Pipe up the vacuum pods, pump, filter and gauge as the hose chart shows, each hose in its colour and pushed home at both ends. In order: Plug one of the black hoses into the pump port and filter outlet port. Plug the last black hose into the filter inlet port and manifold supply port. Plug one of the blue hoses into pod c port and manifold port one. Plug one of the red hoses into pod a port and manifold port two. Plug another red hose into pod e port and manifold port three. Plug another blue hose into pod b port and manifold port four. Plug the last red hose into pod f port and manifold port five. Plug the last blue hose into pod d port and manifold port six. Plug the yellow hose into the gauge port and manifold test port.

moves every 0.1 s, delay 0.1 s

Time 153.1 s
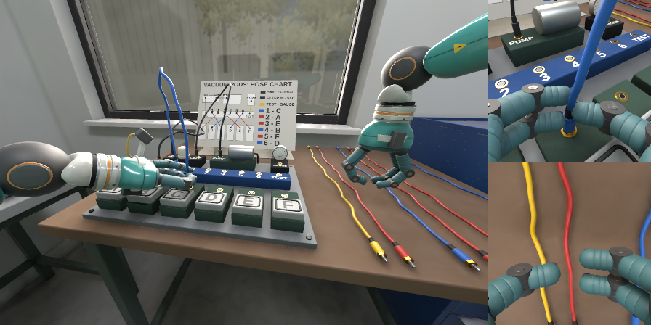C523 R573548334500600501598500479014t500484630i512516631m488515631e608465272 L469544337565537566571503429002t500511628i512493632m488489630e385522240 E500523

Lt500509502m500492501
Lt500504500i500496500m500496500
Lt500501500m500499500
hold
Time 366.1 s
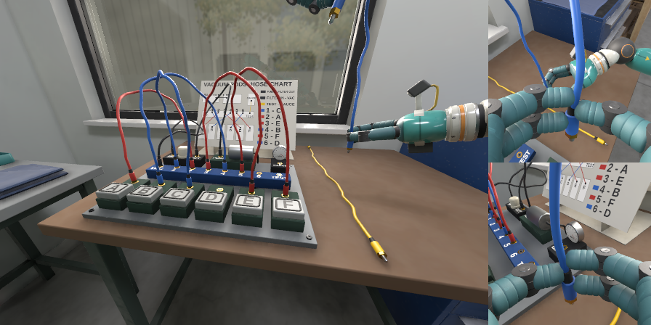C523 R560521347431529566570504572002t500488629i512505630m488510630e613525237 L529473316581549533535505406001t500512630i512496630m488492630e422413265 E500523

R464490511500485500500 L467517505500484500500e494490488
R460496509499488501500i500491495 L467518506500482500500e496494492
R456501508499491502500 L467517506500482500500e499494493
R453507506498495502500 L468518506500482500500e502494495
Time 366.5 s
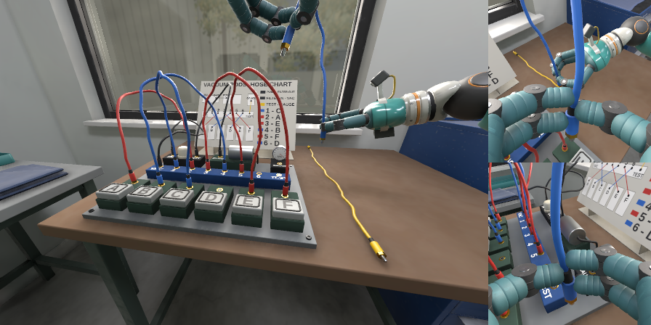C523 R544517351417529548552505586002t500488629i512505630m488510630e605521252 L515481318571548551555506417001t500512630i512496630m488492630e418410261 E500523

R451510505498498503500 L468518505500483500500e503496497
R453512504499499503500 L468516505500483500500
R457517503499499503500 L468517506500482500500
R465519504 L468517506500482500500e501506505
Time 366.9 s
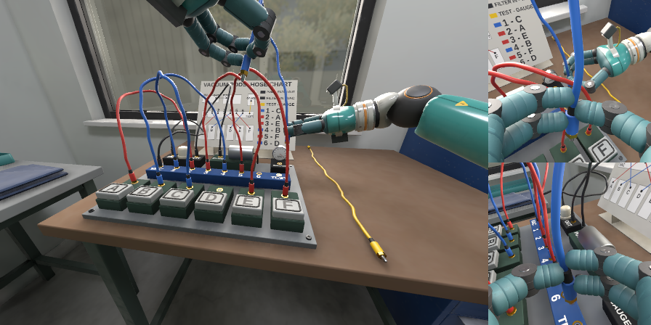C523 R523522353414527543546509588002t500488629i512505630m488510630e594524259 L500489321556547568575506434001t500512630i512496630m488492630e418409259 E500523

R473523504500500501500 L468517506500482500500e498507507
R481526504500500501500e491506501 L468517506500482500500e495512510
R487530502e482510498 L469518506500483500500e494516512
R494517503 L479510504501489500500e496510507
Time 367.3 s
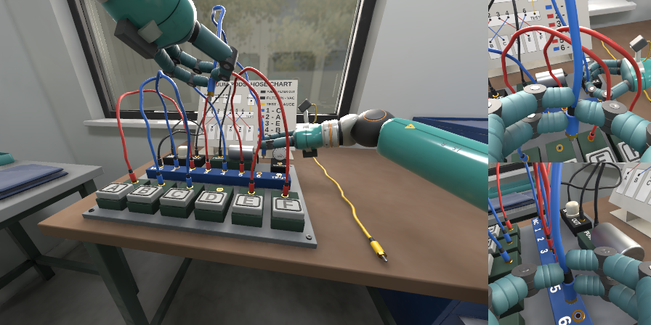C523 R511531355413525542545511588002t500488629i512505630m488510630e586527260 L486496324536547580590506456001t500512630i512496630m488492630e417412263 E500523

L492504501500495500500e499504503
Le502502502
Ri500491495m500491496
hold
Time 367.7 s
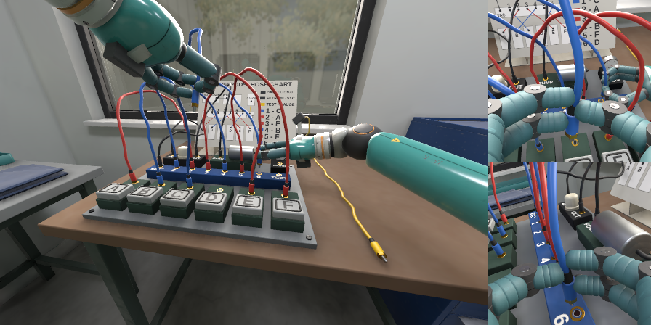C523 R509536356413525542545511588002t500488629i512504630m488510630e581529260 L480499325528547584594506466001t500512630i512496630m488492630e416415265 E500523

hold
hold
R500500500 L500500500
hold
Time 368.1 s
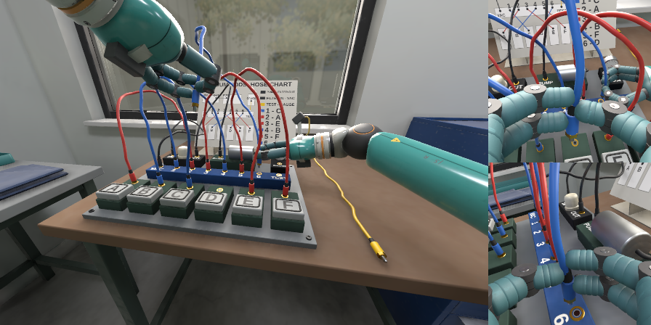C523 R509536356413525542546511588002t500488629i512504630m488509630e582529260 L480499325528547584594506466001t500512630i512496630m488492630e416415265 E500523

hold
hold
hold
hold
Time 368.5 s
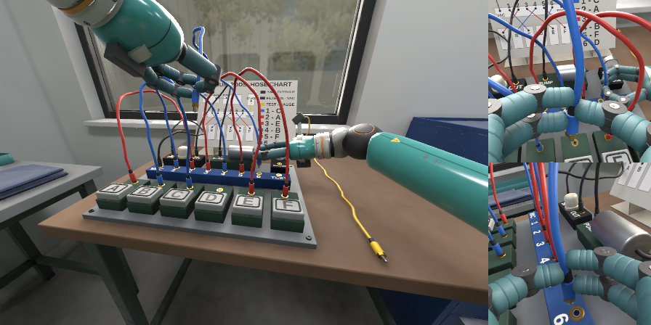C523 R509536356413525542546511588002t500488629i512504630m488509630e581529260 L480499325528547584594506466001t500512630i512496630m488492630e416415265 E500523

hold
R501502500503503500500
R501504500505505500500
R501505499506505499500
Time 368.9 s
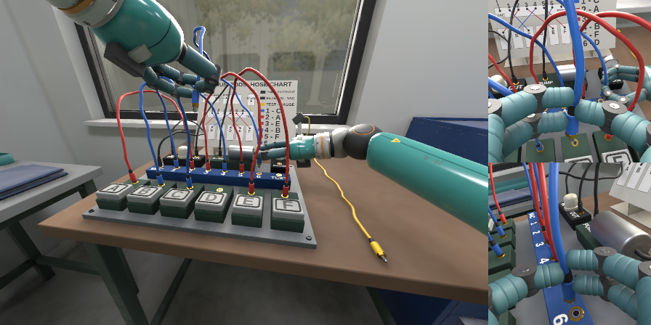C523 R510537356413524544547509588002t500488629i512504630m488509630e582530259 L480499325528547584594506466001t500512630i512496630m488492630e416415264 E500523

R501505499506505499500
R501505499504503500500
R501505500
R500505500
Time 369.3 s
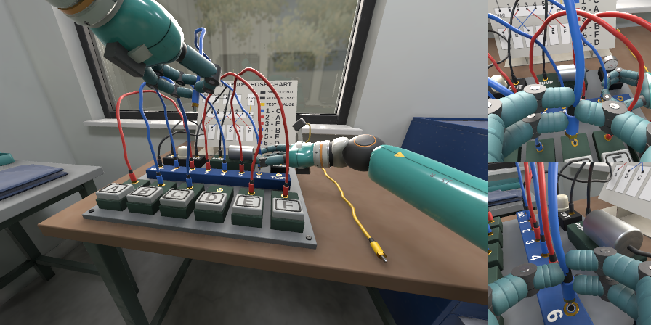C523 R510539356417521551553502585002t500488629i512504630m488509630e581533255 L480499325528547584594506466001t500512630i512496630m488492630e416415265 E500523

R500507500
R500506500
hold
hold
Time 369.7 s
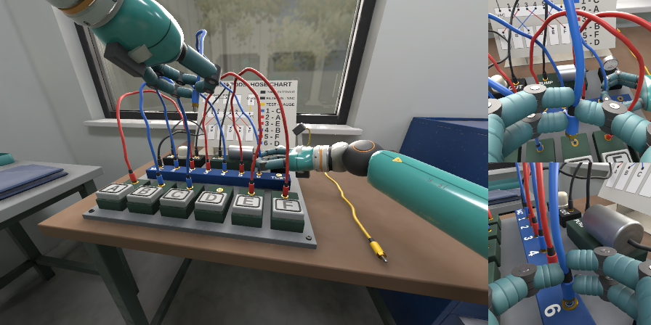C523 R510541356417521551553502585002t500488629i512505630m488509630e581534254 L480499325528547584594506466001t500512630i512496630m488492630e416415265 E500523

hold
hold
hold
R500504500500500499500t500512493i500489494m500491495
